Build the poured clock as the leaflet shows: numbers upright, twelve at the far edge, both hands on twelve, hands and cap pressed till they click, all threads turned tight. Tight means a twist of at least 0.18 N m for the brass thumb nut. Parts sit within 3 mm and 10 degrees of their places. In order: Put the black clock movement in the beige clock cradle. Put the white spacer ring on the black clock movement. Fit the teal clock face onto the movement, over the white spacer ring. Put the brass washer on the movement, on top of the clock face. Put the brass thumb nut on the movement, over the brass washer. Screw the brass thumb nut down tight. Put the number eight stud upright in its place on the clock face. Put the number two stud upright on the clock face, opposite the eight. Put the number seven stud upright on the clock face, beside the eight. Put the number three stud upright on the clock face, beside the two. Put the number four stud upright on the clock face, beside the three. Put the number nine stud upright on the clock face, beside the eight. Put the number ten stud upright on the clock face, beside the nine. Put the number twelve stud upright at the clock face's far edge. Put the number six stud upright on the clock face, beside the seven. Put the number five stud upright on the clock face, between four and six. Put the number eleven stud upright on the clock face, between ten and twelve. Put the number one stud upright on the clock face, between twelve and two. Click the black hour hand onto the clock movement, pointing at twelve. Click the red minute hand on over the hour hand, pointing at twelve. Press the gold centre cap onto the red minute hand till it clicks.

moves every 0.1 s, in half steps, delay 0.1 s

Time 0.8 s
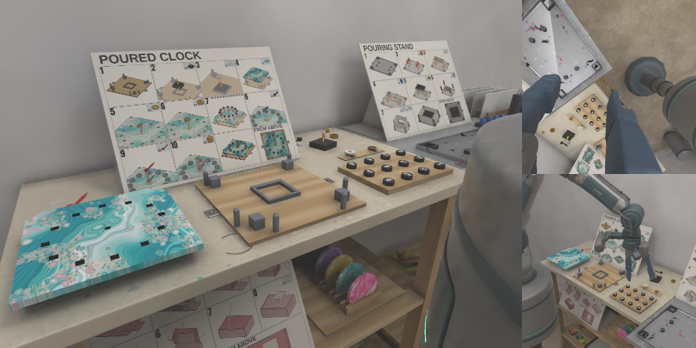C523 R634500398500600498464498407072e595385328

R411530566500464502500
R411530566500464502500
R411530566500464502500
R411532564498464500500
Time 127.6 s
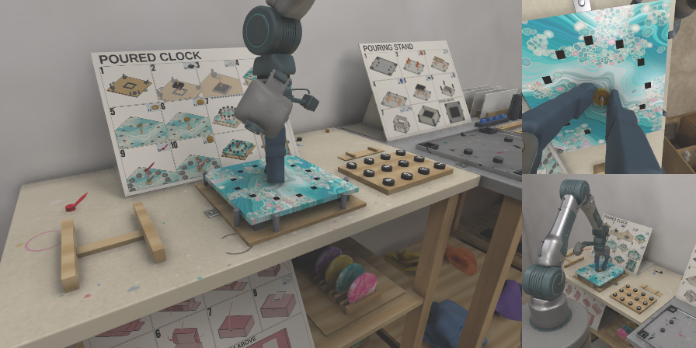C523 R508563389500599488495488401024e560428359

R492498506502614500500
R494498507501612502500
R496498509502612500500
R498498510502614500500
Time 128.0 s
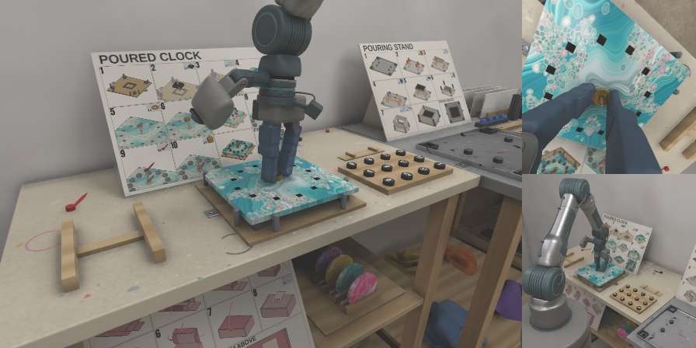C523 R506563390491599492423488437024e562426359

R501498511502612500500
R503498511502608500500
R506498510500608500500
R508498510500608500500
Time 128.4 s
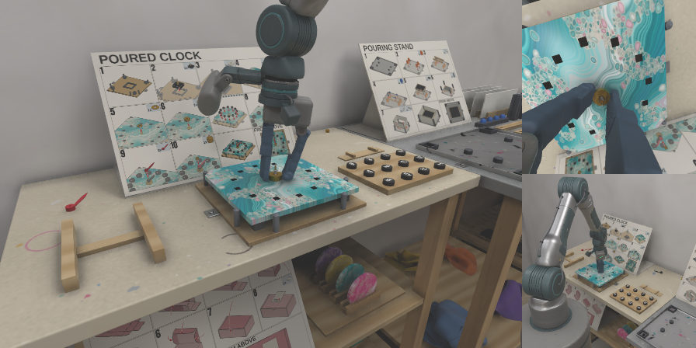C523 R505563393488599502402488514024e562425357

R508498508500608500500
R511498507502608500500
R511498505502608500500
R514498503500608498500
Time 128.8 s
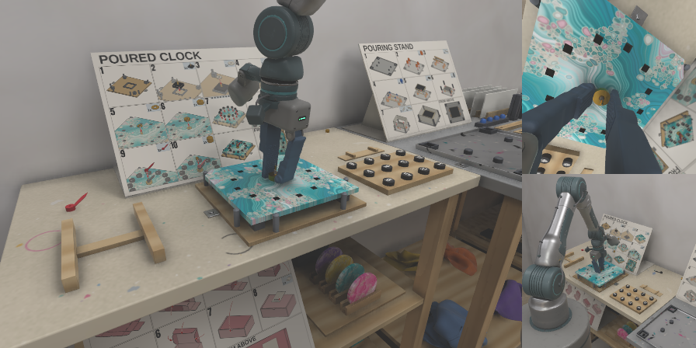C523 R507563395493599510442488581024e561425355

R512498501500596498500
R510498501502572500500
R506498500502544500500
hold
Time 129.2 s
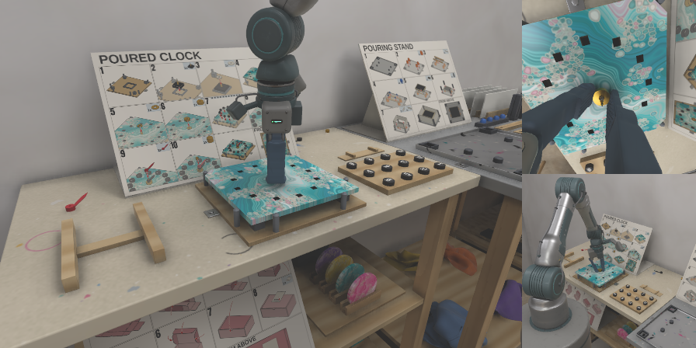C523 R509563395500599512506488599024e560426355

R502498500500504500500
hold
hold
hold
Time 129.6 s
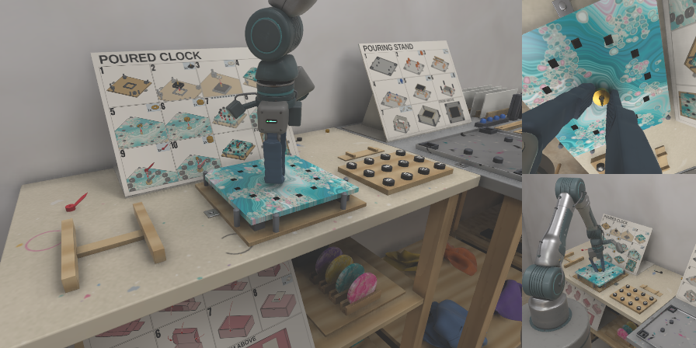C523 R509563395502599512514488598024e559426355

R502498499500500500515
hold
hold
hold
hold
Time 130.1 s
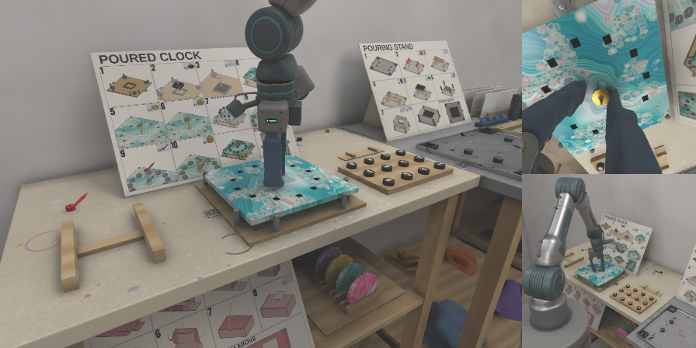C523 R509563395501599512515488598038e559426355

hold
R500500500500498498500
R501498502502494499500
R499498504502478500500
R495498505500450500500
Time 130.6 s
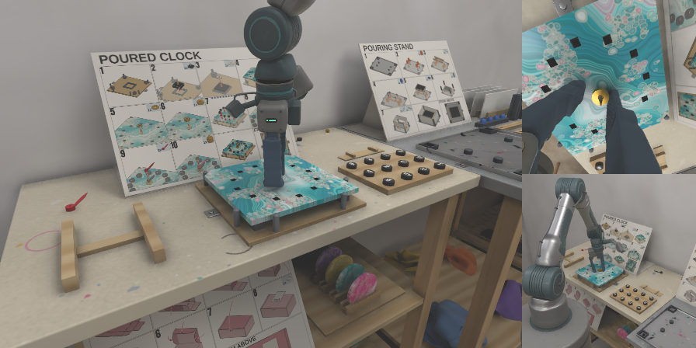C523 R509563396502599512512488598039e559426355

R491496504500424500500
R488496499500404500500
R487496493500394502500
R488498491500390502500
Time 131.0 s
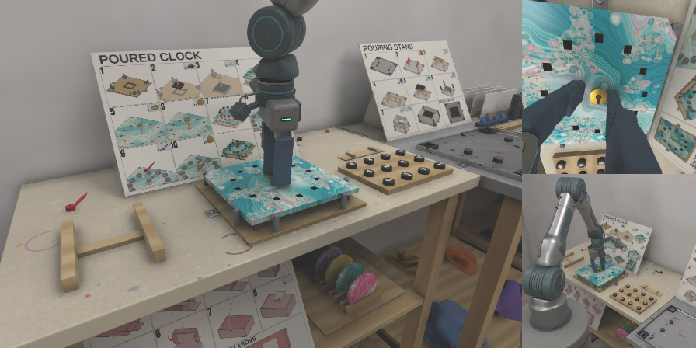C523 R507563396496599511463488592039e560425355

R490498489500390502500
R494498484500390500500
R494498482500388500500
R499498481500386502500
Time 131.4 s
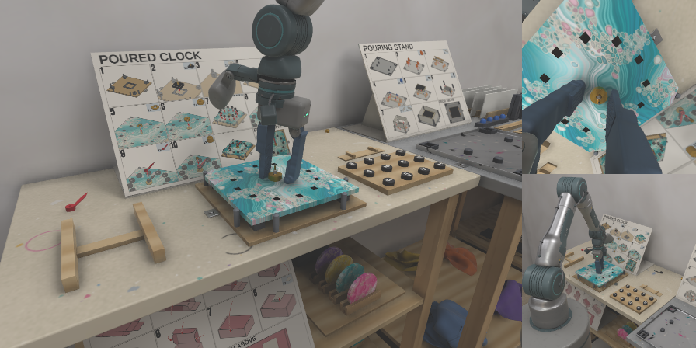C523 R504563394489599505407488536039e561425356

R503498482498384501500
R507496481498384500500
R510496484498384500500
R514498485498384500500
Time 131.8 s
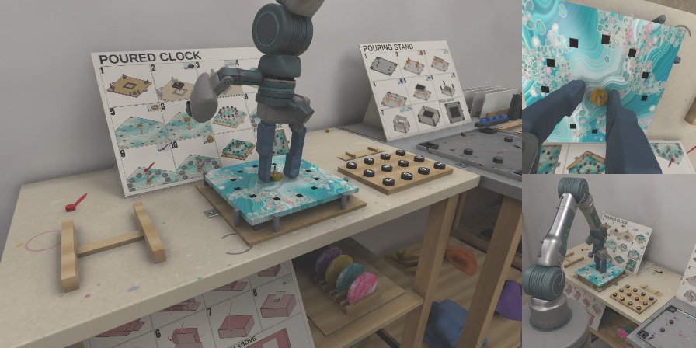C523 R505563390490599495412489454039e561426358

R518498488498384500500
R518498492498384500500
R520498495498384500500
R521498499498384500500
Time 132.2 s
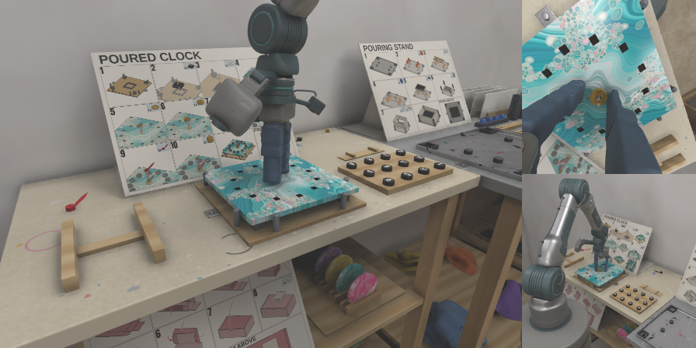C523 R508563388497599489478488403039e561427359

R518496503500384500500
R517498506500384500500
R516498508500384498500
R513498514500384498500
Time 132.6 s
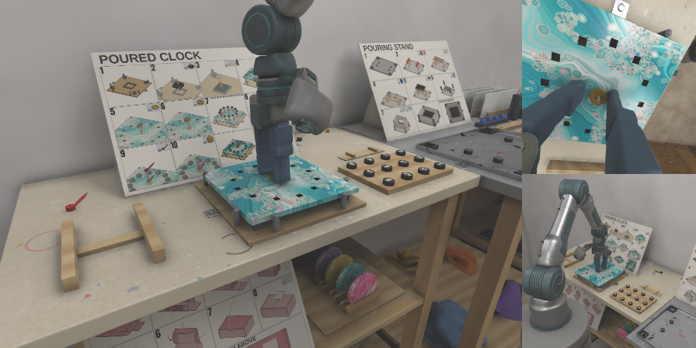C523 R511563388506599490550488414039e559428358

R511496515500384498500
R506498516500384500500
R502498517500386500500
R499498518500386500500
